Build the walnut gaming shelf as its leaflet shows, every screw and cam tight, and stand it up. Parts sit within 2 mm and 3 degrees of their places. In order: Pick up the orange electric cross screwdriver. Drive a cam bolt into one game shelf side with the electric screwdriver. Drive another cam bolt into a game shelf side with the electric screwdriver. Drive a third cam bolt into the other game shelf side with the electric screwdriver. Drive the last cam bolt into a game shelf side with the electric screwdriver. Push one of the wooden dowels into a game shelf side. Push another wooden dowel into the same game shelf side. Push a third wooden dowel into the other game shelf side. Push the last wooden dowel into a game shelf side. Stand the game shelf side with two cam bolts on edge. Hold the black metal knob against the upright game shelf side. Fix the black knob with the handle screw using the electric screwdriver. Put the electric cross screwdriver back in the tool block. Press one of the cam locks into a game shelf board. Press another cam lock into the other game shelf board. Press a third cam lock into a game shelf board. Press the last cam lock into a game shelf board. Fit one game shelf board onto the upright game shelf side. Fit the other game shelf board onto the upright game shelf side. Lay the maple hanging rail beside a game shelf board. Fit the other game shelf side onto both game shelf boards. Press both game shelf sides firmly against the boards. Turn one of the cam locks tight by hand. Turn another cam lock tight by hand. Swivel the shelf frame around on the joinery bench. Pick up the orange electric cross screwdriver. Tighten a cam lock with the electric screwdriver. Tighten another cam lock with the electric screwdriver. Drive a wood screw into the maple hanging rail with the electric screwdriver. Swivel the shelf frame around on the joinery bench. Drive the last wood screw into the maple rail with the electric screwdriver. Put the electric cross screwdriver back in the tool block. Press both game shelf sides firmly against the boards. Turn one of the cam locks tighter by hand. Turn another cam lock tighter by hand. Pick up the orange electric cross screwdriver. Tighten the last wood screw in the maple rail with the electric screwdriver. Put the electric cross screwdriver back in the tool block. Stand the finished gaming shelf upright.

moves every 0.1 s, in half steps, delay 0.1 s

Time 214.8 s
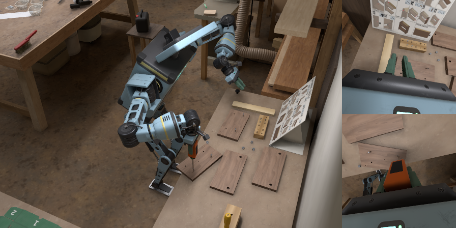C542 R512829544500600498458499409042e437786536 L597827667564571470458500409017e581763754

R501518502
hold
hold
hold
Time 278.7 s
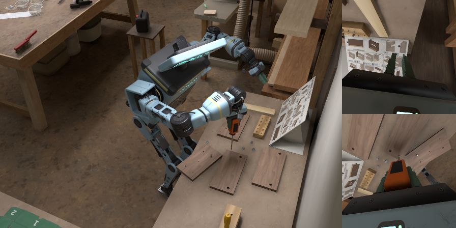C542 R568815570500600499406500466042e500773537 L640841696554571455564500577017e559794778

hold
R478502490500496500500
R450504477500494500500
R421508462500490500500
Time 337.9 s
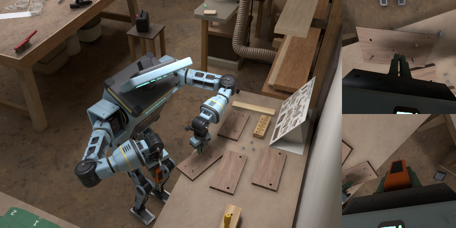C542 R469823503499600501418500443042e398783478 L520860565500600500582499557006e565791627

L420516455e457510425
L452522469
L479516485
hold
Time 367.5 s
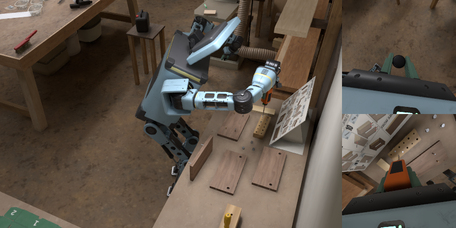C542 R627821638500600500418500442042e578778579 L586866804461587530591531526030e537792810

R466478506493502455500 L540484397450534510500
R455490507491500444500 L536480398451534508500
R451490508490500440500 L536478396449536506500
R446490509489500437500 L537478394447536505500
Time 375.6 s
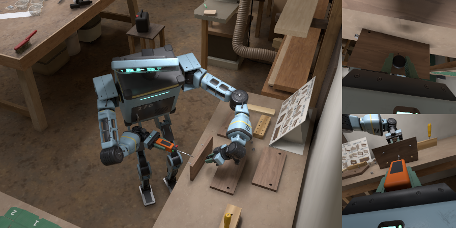C542 R477864584586501450450500414042e406834545 L533857553439570536449500414030e579800607

R511498497e487506503 L490530508
R514498495e487504503 L485536509
R514500493e487504501 L485530511
R514500493500498500500e489504501 L485518511
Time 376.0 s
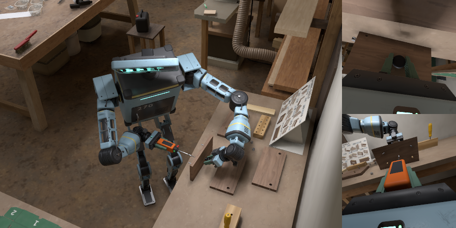C542 R480864583586501450450500414042e403835546 L530864554439570536449500414030e579803608

R514498495e489504501 L490508508
R512498495e489506503 L493502504
R509498496e487506503
R505498497e486508505
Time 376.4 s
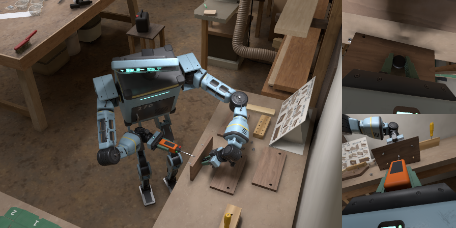C542 R483864582587501450450500413042e401836546 L528865556439570536449500414030e579804608

hold
hold
R502498500e493504502
R504500499e486506505
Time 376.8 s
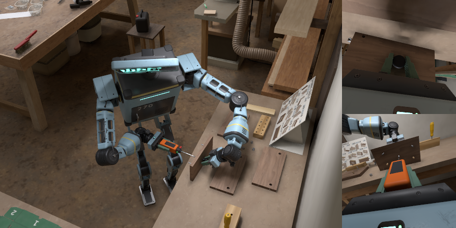C542 R483864582587501451451500413042e399838547 L528865556439570536449500414030e579804608

R505500495e486508505
R505500495498500500500e486508505
R507498496e488508505
R507498496e488506505
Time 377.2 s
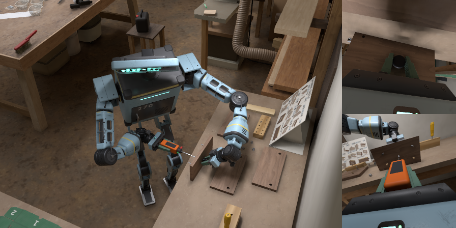C542 R485864581587501451451500413042e396839548 L528866556439570536449500414030e579804608

R505500497e486508507
R505498497e488508505
R505498497e493504502
hold
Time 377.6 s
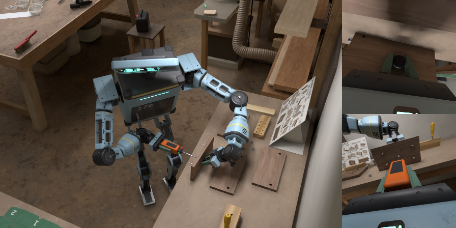C542 R485864581587501451451500413042e393841549 L528865556439571536449500414030e579804608

hold
hold
hold
hold
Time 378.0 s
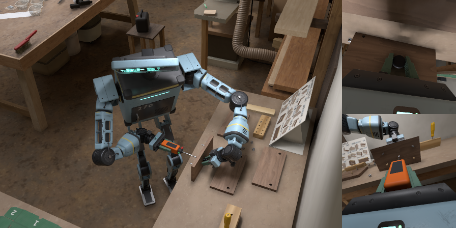C542 R486864581587501451451500413042e393841549 L528865556439571536450500414030e579804608

hold
R498498500e493504502
R493496502e484508506
Re481508510
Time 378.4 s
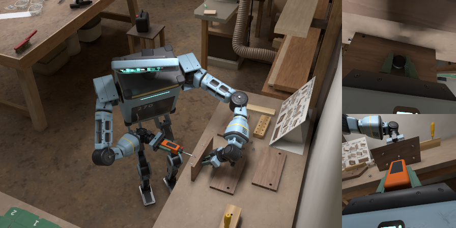C542 R485864581587501451451500413042e392841550 L528865556439570536450500414030e579804608

R498498501
R502500499e493504504
R507498498
R505498497
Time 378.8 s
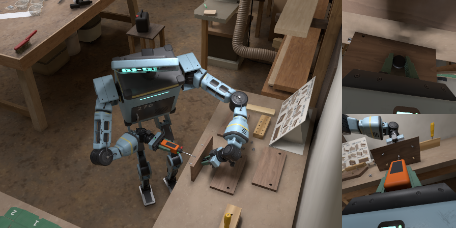C542 R485864581587501451451500413042e390843551 L528865556439570536449500414030e579804608

R505498497
L498500501500502500500
hold
hold
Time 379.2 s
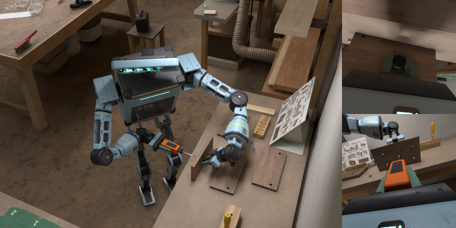C542 R486863581587501451451500413042e390843551 L528866556439571536449500414030e579804608

R498500500
R495500503
R495502503
hold
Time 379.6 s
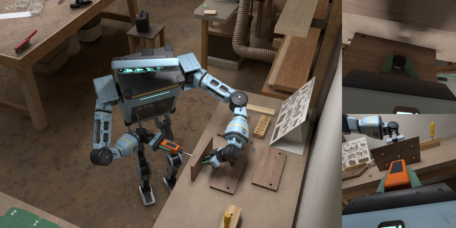C542 R485864581587501451451500413042e389843552 L528866556439571536449500414030e579804608

R500500498
R505500497
R507500498
R507498498
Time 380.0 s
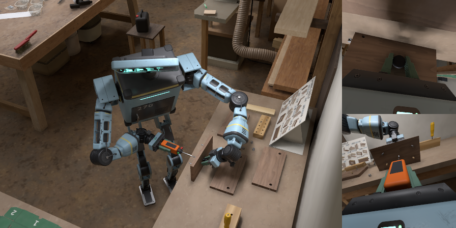C542 R485864581587501451451500413042e389843552 L528866556439571536449500414030e579804608

hold
hold
hold
R498496500
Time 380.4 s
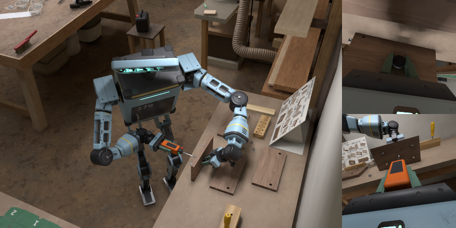C542 R485864581587501451451500413042e390843552 L528866556439571536449500414030e579804608

R494496500
R493496502
hold
R502498499
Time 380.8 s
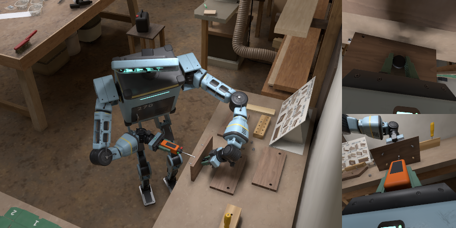C542 R484864581587501451451500413042e389843552 L528866556439571536449500414030e579804608

R507500496
R507498496
R505498497
hold
